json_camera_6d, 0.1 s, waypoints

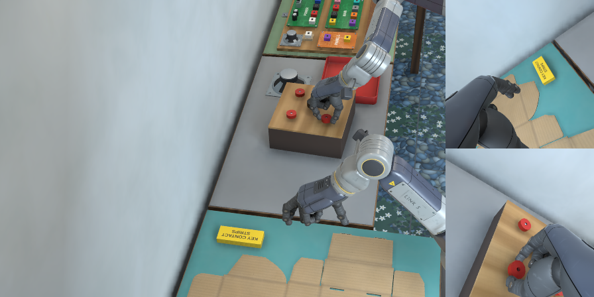R 275 -83 1818, 10 73 68, -88 -25 40, 12, tips 16 27 124, 15 65 125, 6 44 73, -10 40 66, -21 39 59. L 203 152 1474, 10 73 67, 98 4 -19, 96, tips 15 12 123, 23 -106 124, 6 -106 125, -10 -40 66, -21 -39 60. Base. Camera 1288, -10 -73 -67
{"right": {"position": [0.275, -0.083, 1.818], "rotation": [-0.465, 0.637, -0.615, -0.880, -0.252, 0.404], "gripper": 0.012, "thumb": [0.016, 0.027, 0.124], "index": [0.015, 0.065, 0.125], "middle": [0.006, 0.044, 0.073], "ring": [-0.010, 0.040, 0.066], "little": [-0.021, 0.039, 0.059]}, "left": {"position": [0.203, 0.152, 1.474], "rotation": [0.169, -0.681, 0.712, 0.980, 0.041, -0.192], "gripper": 0.096, "thumb": [0.015, 0.012, 0.123], "index": [0.023, -0.106, 0.124], "middle": [0.006, -0.106, 0.125], "ring": [-0.010, -0.040, 0.066], "little": [-0.021, -0.039, 0.060]}, "base": [0.000, 0.000, 0.000]}

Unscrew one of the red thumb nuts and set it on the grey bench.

{"right": {"position": [0.275, -0.083, 1.819], "rotation": [-0.218, 0.679, -0.701, -0.971, -0.077, 0.228], "gripper": 0.000, "thumb": [0.016, 0.040, 0.121], "index": [0.017, 0.053, 0.121], "middle": [0.006, 0.044, 0.071], "ring": [-0.010, 0.040, 0.063], "little": [-0.020, 0.039, 0.056]}, "left": {"position": [0.203, 0.153, 1.474], "rotation": [0.169, -0.680, 0.713, 0.981, 0.042, -0.192], "gripper": 0.096, "thumb": [0.015, 0.012, 0.123], "index": [0.023, -0.106, 0.124], "middle": [0.006, -0.106, 0.125], "ring": [-0.010, -0.040, 0.067], "little": [-0.022, -0.039, 0.060]}, "base": [0.000, 0.000, 0.000]}
